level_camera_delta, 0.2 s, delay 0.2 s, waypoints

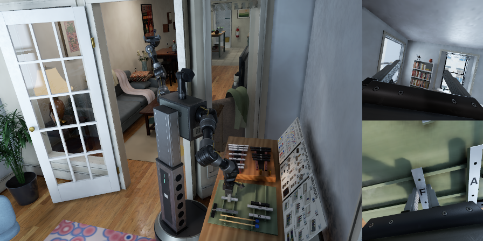R 254 1215 1385, 1 100 0, -29 0 -96, 21. L -265 215 2264, -2 -33 -94, -100 3 1, 110. Base. Camera 1241, -3 40 91, 100 6 0

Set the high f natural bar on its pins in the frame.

R500420510500500500491 L500500501501500500500 B500500500
